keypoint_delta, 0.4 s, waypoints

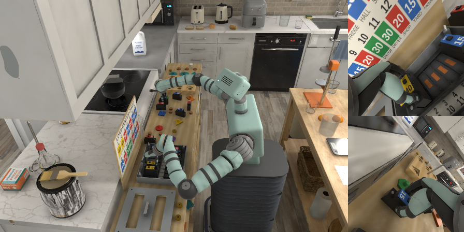R -131 1126 1800, 0 100 0, 20 0 98, 29, tips 13 18 104, 18 58 105, 4 61 105. L -176 1099 1070, 0 100 -3, 99 0 -12, 43, tips 12 -11 105, 18 -66 106, 3 -67 105. Base. Camera 2012, -2 58 81, 100 4 0

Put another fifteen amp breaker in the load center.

R500501500502499507499499492t500503500i500500500m500494500 L501499500485499501514499498t502479496i499514498m501508499 B500500500
